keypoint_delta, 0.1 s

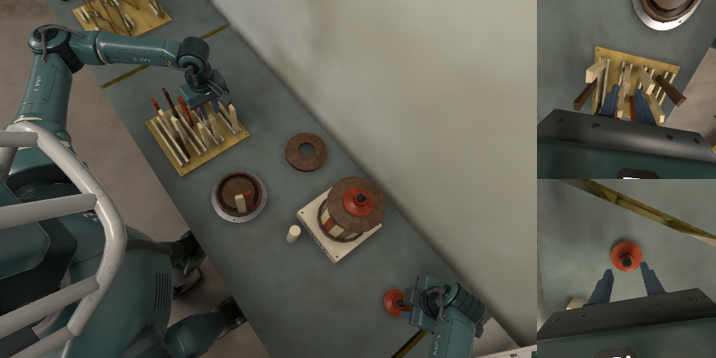R 368 797 -11, 0 100 0, -36 0 -93, 47. L -154 707 493, 0 100 -1, -81 0 -58, 26. Base. Camera 871, 2 93 38, 100 -2 0

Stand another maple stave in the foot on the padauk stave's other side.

R500500500 L500514500501499501501499501
